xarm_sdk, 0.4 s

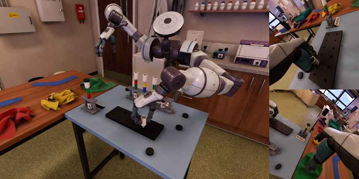R 659 -218 1151, 0 0 -100, 100 0 0, 119, tips 21 -14 152, 30 130 154, 6 130 155. L 895 244 924, 1 0 -100, -71 71 0, 22, tips 21 -33 154, 34 -76 155, 9 -75 155. Camera 1387 544 1374, -73 -52 -45, -59 81 1
right.set_servo_cartesian([658.7, -217.9, 1151.1, 180.0, 0.0, 90.0])
right.set_gripper_position(850)
right.move_thumb(21.3, -13.5, 151.9)
right.move_index(30.0, 129.6, 153.6)
right.move_middle(5.7, 130.3, 154.5)
left.set_servo_cartesian([894.6, 244.3, 923.5, -179.9, 0.3, -134.8])
left.set_gripper_position(155)
left.move_thumb(21.0, -33.3, 153.6)
left.move_index(33.7, -76.3, 154.9)
left.move_middle(9.3, -74.6, 155.3)

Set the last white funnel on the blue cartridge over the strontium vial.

right.set_servo_cartesian([658.4, -218.0, 1151.3, 180.0, 0.0, 90.0])
left.set_servo_cartesian([838.0, 242.2, 985.8, -180.0, -0.3, -134.9])
left.set_gripper_position(28)
left.move_thumb(22.5, -50.6, 149.5)
left.move_index(32.6, -67.7, 152.9)
left.move_middle(8.4, -70.3, 151.8)
